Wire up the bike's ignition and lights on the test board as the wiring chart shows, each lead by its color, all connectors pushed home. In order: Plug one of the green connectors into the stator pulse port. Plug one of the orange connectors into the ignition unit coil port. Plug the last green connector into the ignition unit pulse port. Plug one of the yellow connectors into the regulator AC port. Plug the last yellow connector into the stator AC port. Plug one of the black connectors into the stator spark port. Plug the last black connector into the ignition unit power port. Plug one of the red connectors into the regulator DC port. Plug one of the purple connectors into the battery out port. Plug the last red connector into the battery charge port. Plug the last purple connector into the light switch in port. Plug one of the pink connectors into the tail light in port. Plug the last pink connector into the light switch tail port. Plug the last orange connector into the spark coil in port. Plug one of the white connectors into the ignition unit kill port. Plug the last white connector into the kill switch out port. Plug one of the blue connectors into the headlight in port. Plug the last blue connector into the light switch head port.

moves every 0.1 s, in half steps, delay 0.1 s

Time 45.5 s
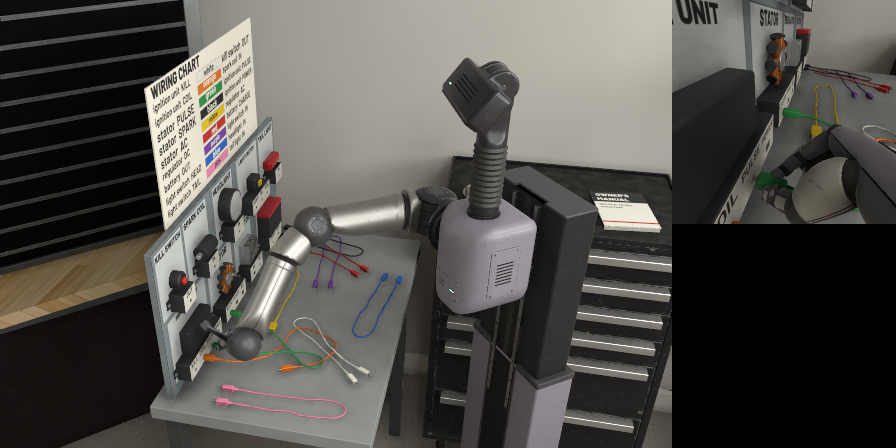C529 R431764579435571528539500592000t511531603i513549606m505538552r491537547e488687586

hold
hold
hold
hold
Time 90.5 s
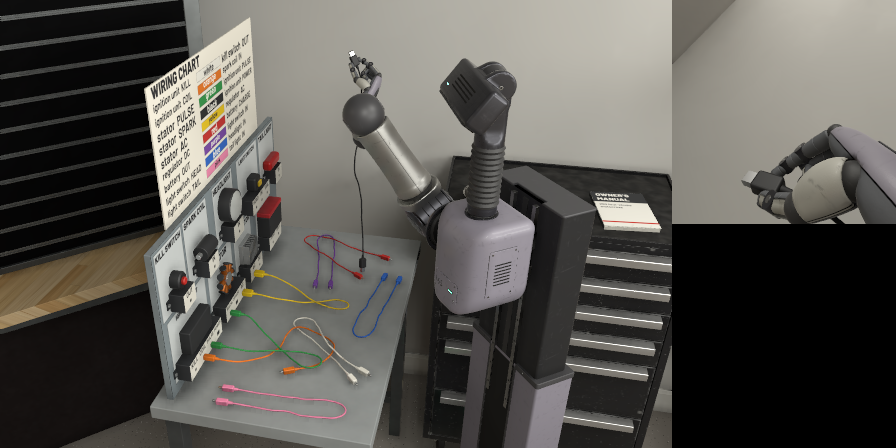C529 R515629702442441557582462543006t512526605i513551606m506537553r491536547e516629605

R492450487504508495500
R490452486504508495500
R488450486504508493500
R490460486504506495500
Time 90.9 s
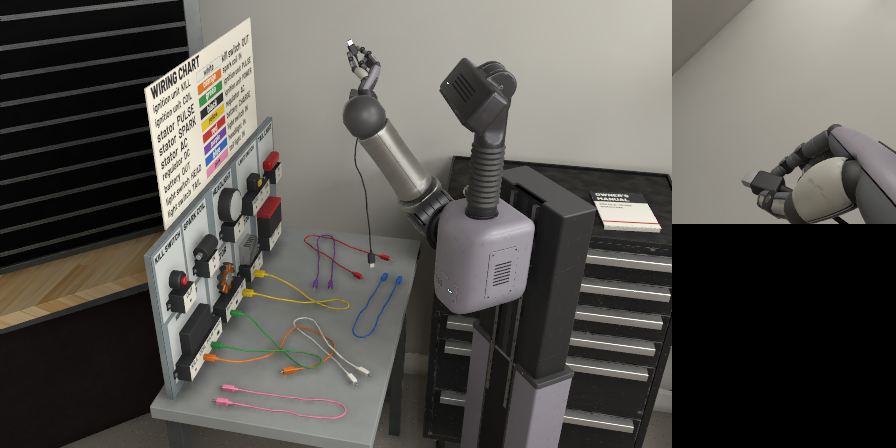C529 R513621701443442558582459539006t512526605i513551606m506537553r491536547e516629600

R495474490
hold
Rt504522492
hold
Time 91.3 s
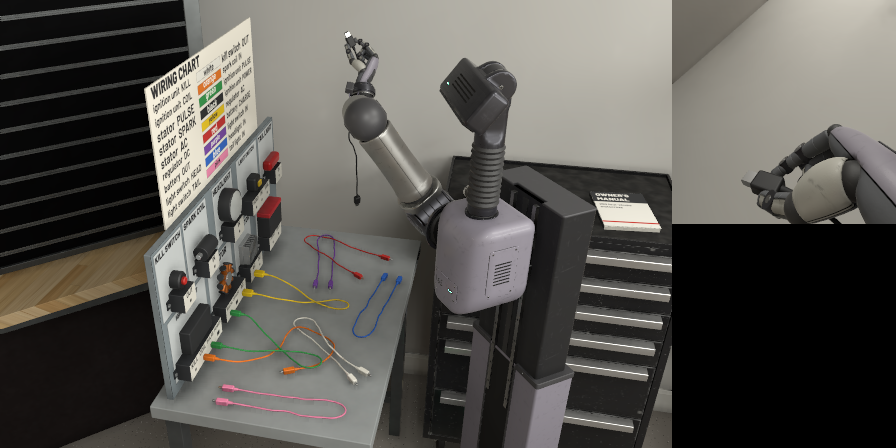C529 R512616699443442559582456537006t512526605i513551606m506537553r491536547e517629598

R501498498
hold
hold
R501502498
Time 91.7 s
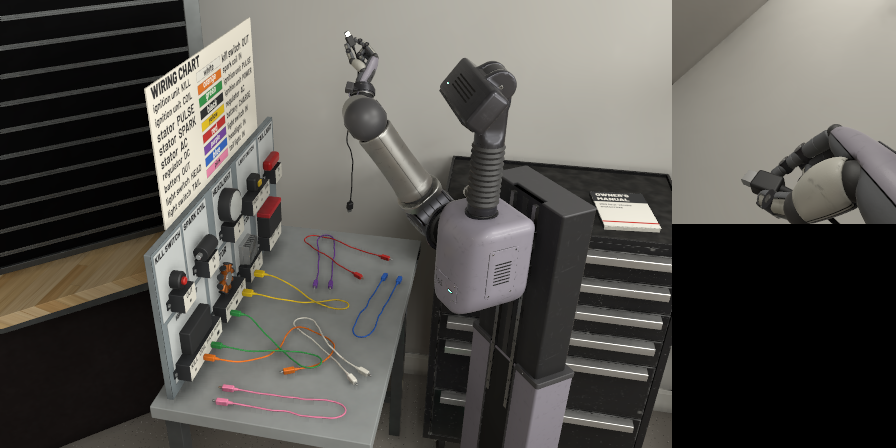C529 R512616699443442559582456536006t512526605i513551606m506537553r491536547e517629598

R506518496501500498500
R511540493499500496500
R519570487499502497500
R527596481498508499500
